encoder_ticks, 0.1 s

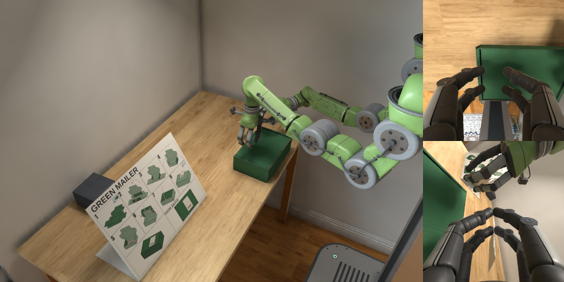R joints 17 -11 59 41 112 -92 -38, 608 -103 177, 49 87 -11, 41 -12 91, 0, tips 18 -7 146, 18 6 146, -18 7 146, -18 -6 146. L joints -18 19 61 26 128 136 -124, 587 37 149, -1 1 -100, 0 -100 -1, 30, tips 18 23 147, 18 -23 146, -18 -22 147, -18 23 146. Torso joints 693. Base. Camera 117 1042 1042, 42 -65 -63, -84 -54 -1
2240,1919,2721,2517,3317,998,1615,0,18,-7,146,18,6,146,-18,7,146,-18,-6,146,1847,2270,2747,2341,3508,3599,641,30,18,23,147,18,-23,146,-18,-22,147,-18,23,146,693,0,0,2048

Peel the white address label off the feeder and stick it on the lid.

2242,1860,2756,2537,3380,867,1660,0,18,-4,145,18,3,145,-18,4,145,-18,-3,145,1847,2270,2721,2377,3506,3605,636,30,18,23,147,18,-23,147,-18,-22,146,-18,23,146,695,0,0,2048
